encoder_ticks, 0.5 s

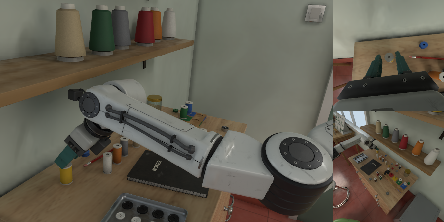R joints -17 77 73 67 -63 -61 167, 1013 -263 925, 53 -36 -77, -56 -83 0, 40. Torso joints 338. Base. Camera 975 344 1281, -29 -88 -36, -96 29 7
1853,2921,2880,2806,1336,1354,3948,40,338,0,0,2048

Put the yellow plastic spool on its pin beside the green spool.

1871,2896,2902,2759,1341,1404,3967,40,337,0,0,2048
